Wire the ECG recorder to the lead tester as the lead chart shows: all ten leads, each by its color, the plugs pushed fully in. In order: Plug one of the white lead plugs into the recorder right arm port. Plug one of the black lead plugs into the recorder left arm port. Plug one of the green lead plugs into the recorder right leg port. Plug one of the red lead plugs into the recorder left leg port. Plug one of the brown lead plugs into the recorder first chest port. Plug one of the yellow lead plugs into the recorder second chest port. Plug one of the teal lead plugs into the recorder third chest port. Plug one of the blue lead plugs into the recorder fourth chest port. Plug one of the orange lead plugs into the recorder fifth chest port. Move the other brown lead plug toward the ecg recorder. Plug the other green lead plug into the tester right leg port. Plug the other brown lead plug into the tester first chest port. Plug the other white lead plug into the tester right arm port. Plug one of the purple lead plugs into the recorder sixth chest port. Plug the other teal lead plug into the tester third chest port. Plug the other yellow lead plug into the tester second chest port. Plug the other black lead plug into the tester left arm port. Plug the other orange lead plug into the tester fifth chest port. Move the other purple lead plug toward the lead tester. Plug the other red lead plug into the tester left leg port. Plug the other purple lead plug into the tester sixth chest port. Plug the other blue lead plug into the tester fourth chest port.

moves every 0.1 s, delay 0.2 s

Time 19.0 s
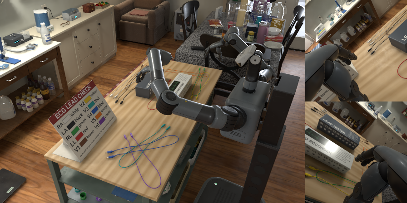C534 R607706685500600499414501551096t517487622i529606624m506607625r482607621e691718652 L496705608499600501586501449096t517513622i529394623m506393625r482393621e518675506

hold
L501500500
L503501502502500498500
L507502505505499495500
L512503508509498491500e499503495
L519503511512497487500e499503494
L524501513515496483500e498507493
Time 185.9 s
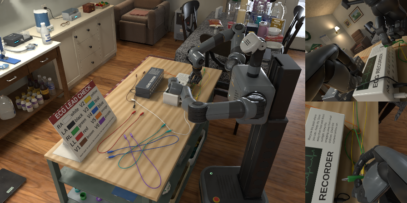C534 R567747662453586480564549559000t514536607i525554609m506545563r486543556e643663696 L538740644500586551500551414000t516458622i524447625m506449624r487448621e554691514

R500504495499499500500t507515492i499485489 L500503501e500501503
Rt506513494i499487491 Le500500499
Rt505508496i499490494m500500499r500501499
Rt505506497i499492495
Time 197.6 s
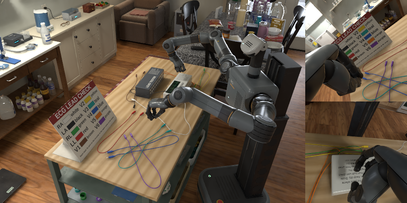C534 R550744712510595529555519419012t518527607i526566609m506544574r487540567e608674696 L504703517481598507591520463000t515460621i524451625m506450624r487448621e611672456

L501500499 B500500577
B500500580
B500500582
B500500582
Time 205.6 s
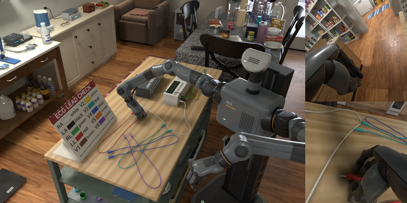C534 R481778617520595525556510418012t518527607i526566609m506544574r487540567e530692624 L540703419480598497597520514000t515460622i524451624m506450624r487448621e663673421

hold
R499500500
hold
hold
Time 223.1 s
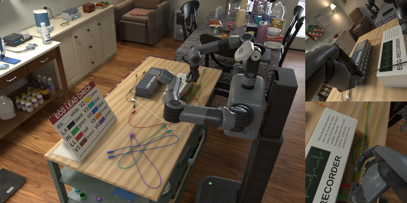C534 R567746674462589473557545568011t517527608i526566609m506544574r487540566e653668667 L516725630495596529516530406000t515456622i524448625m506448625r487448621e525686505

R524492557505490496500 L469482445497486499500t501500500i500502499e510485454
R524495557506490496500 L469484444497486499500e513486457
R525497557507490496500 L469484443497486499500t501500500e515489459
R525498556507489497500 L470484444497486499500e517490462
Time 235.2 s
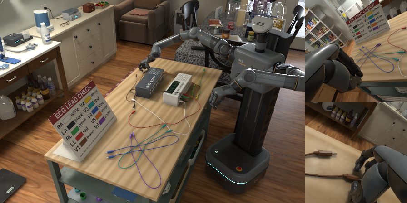C534 R484775766497600491422503563011t517527608i526566609m506544575r487540567e584686748 L582703543480598498597520510000t515458622i524448625m506448625r487448621e705673539

R500505500
R500506500
R500506500
R500500500
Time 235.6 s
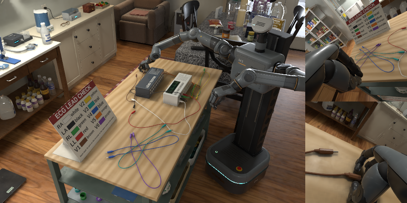C534 R484777766497600491422503563011t517527608i526566609m506544575r487540567e583687748 L582703543480598498597520510000t515458622i524448625m506448625r487448621e705673539

hold
R500500500
hold
hold
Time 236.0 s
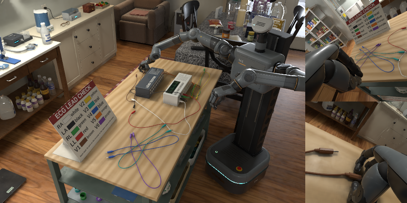C534 R484778766497600491422503563011t517527608i526565609m506544575r487540567e583688748 L582703543480598498597520510000t515458622i524448625m506448625r487448621e705673539

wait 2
Rt500504500i500495500
R501500500499500501500
Rt500504500i500495500
Ri500495500
Ri500495500
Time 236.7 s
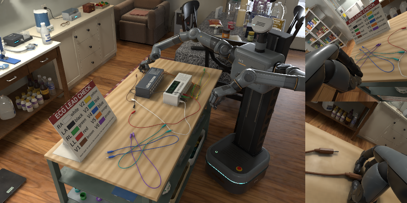C534 R484778766496599491422503563006t517530608i525562609m506544575r487540567e583687748 L582703543480598498597520510000t515458622i524448625m506448625r487448621e705673539

Rt500502500i500495500
R500501500t500503500i500495500
Rt500502498i500497498
R500502500t501509495i499492494m500500497r500500498
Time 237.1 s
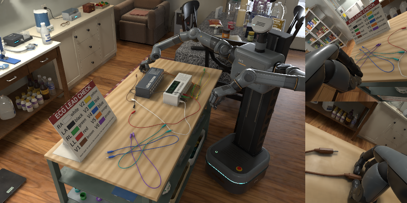C534 R484778766496599490422503563002t517532608i525557609m506544575r487540567e583687748 L582703543480598498597520510000t515458622i524448625m506448625r487448621e705673539

Rt502514492i499488491r500500497
Rt503515493i499487492m500500497
Rt503515493i499487492m500500497r500500497
Rt504515494m500500497r500500497
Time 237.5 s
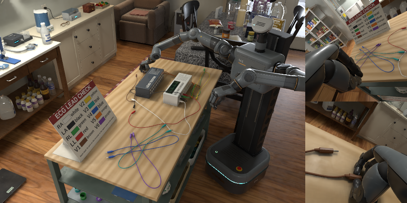C534 R484778766496599490422503563000t516534606i525555607m506544573r487540565e583688748 L582703543480598498597520510000t515458622i524448625m506448625r487448621e705673539

Ri499486492m500500497r500500497
R500500500m500500497r500500497
R499491497
R497477492m500500497r500501497
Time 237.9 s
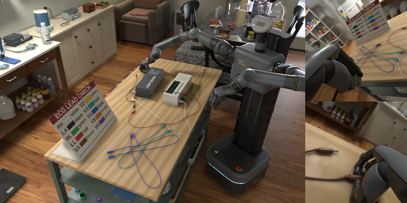C534 R484778766496599490422503563000t515535606i525554608m506544569r487540561e583688748 L582703543480598498597520510000t515458622i524448625m506448625r487448621e705673539

R493467483
R489464472500498500500
R486467463500496499500m500501498r500501499
R483472458500495499500
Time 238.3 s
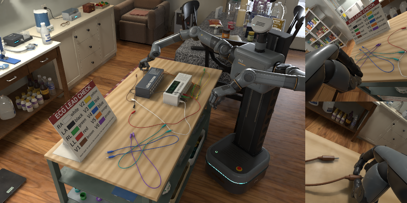C534 R483770762496599490422503563000t515535607i525554608m506544566r487541558e584684748 L582703543480598498597520510000t515458622i524448625m506448625r487448621e705673539

R482478454500495500500
R482481452500495500500
R483483451500494500500
R482484451500493500500
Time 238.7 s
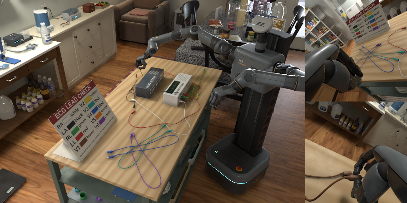C534 R476757744497599490418503558000t515535607i525554608m506545564r487542557e582682746 L582703543480598498597520510000t515458622i524448625m506448625r487448621e705673539

R483486450500493500500
R486488449500494500500
R489489449500494500500
R491489448500493500500
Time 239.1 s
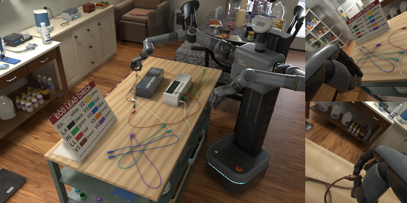C534 R469750723498599490413503549000t515535607i525554608m506545564r487542557e575686739 L582703543480598498597520510000t515458622i524448625m506448625r487448621e705673539

R494490447500492500500t506515493i499486490r500501499
R497492446500492500500
R501494446500493501500
R505496446500493501500
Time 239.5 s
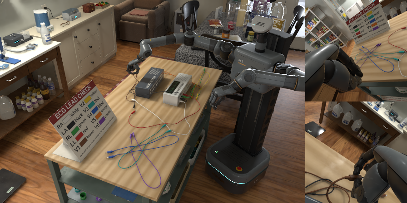C534 R465746700499599490408504540000t515535607i525554608m506545564r487542557e569688731 L582703543480598498597520510000t515458622i524448625m506448625r487448621e705673539

R510498448500493500500e492498483
R514499449500493500500e494496485
R519501449500492500500
R523504451500492500500
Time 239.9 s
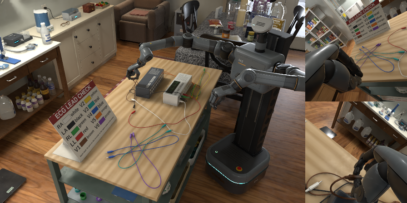C534 R467744677500599490405503530000t516535607i525554608m506545564r486543556e565688723 L582703543480598498597520510000t515458622i524448625m506448625r487448621e705673539

R527506455499493500500
R531508458499493499500
R535510461500493499500
R538511464500493500500
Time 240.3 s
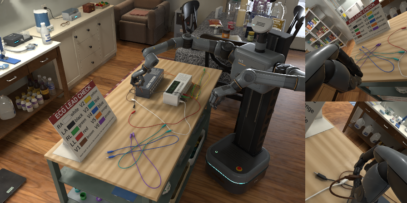C534 R477746655501599490402503519000t516535607i525554608m506545564r486543556e564688718 L582703543480598498597520510000t515458622i524448625m506448625r487448621e705673539

R541513467500493500500
R543514471500494500500
R543517473500494499500
R543520474500494499500
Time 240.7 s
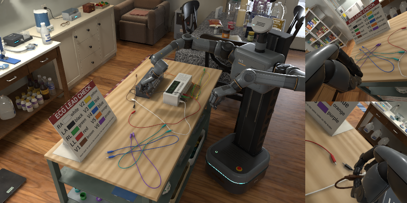C534 R493751639502599490400503508000t516535607i525554608m506545564r486543556e563688717 L582703543480598498597520510000t515458622i524448625m506448625r487448621e705673539

R540526475500495499500
R536531477500495500500
R528534482499496500500
R517535490500498500500
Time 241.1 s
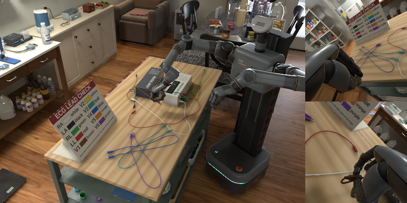C534 R511760629503600491400503500000t516535607i525554608m506545564r486543556e563690715 L582703543480598498597520510000t515458622i524448625m506448625r487448621e705673539

R509526496500499499500
R503511499
Rt507515493
hold
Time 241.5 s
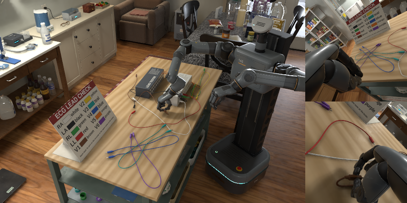C534 R520773623504600491400503496000t516535607i525554608m506545564r486543556e561696711 L582703543480598498597520510000t515458622i524448625m506448625r487448621e705673539

hold
hold
hold
R499500501
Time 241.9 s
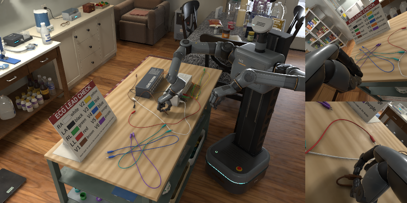C534 R520774623504599490400504496000t517534607i525554608m506545564r486543556e561696711 L582703543480598498597520510000t515458622i524448625m506448625r487448621e705673539

hold
hold
hold
R500501500
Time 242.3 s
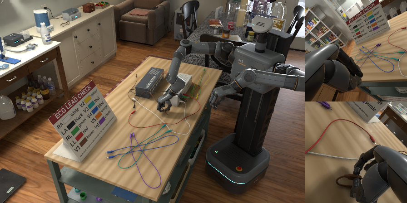C534 R520774623504599490400504496000t517534607i525554608m506545564r486543556e561696712 L582703543480598498597520510000t515458622i524448625m506448625r487448621e705673539

R500504500
R501506500
R501506500
R500506500
R500506500
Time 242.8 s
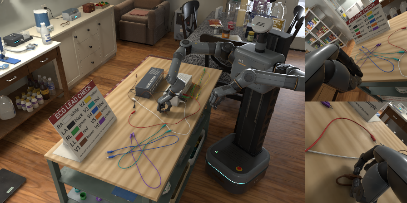C534 R520776623504599490400504496000t517534607i525554608m506545564r486543556e561696711 L582703543480598498597520510000t515458622i524448625m506448625r487448621e705673539

R500505500t503516492i499485490
R500505500
R500500500
hold
